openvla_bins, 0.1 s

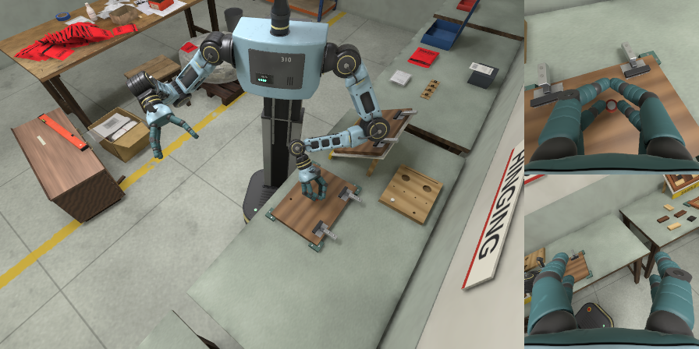R -275 -97 882, 51 86 0, -86 50 -7, 112, tips 19 -66 131, 19 66 131, -19 66 131, -19 -66 131. L 232 90 1129, 43 89 14, -85 45 -29, 0, tips 19 4 131, 19 -9 131, -19 -16 131, -19 16 131. Base. Camera 1067, -3 -58 -81

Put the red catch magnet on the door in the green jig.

128 128 128 128 128 128 255 128 128 128 128 128 128 128 128 128 128 128 128 113 129 131 129 133 134 0 128 128 128 128 128 128 128 128 128 128 128 128 128 128 128
